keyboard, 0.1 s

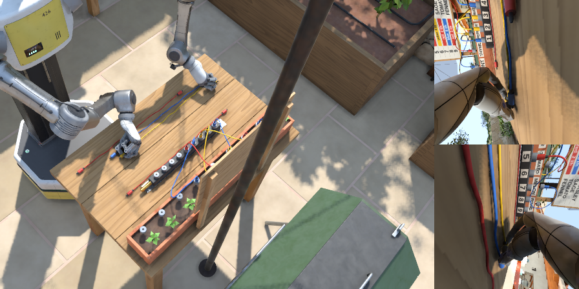R -203 1698 825, -48 58 -66, 81 0 -58, 0, tips 18 40 123, 19 63 123, 7 48 69, -11 45 62. L 181 1699 1227, 77 58 27, -33 0 95, 0, tips 18 -39 122, 19 -63 122, 7 -48 69, -11 -45 61. Base. Camera 1708, 10 88 47, 99 -11 0

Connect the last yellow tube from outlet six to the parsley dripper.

R> r6 thumb -1 -5 3 index -2 4 5 middle 0 0 -1 L> a1 r7 s1 thumb -1 4 4 index -1 -4 4
